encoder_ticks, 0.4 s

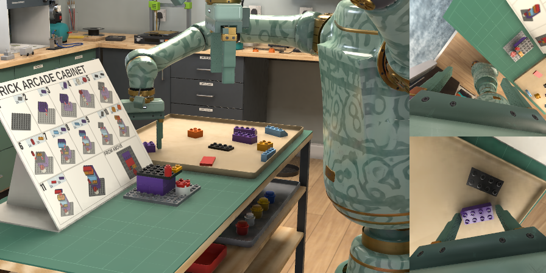R joints 102 48 -111 81 -109 85 -89, 555 -341 22, -1 0 -100, 100 9 0, 77. L joints 142 44 -110 104 160 -116 94, 446 216 306, 0 0 -100, 0 -100 0, 110. Torso joints 290. Base. Camera 664 1408 499, -15 -96 -25, -99 15 1
3207,2600,787,2964,804,3017,1036,77,3667,2547,797,3226,3871,732,3117,110,290,0,0,2048

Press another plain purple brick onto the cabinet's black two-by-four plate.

3207,2601,788,2967,803,3015,1039,27,3667,2547,797,3227,3871,732,3117,110,290,0,0,2048
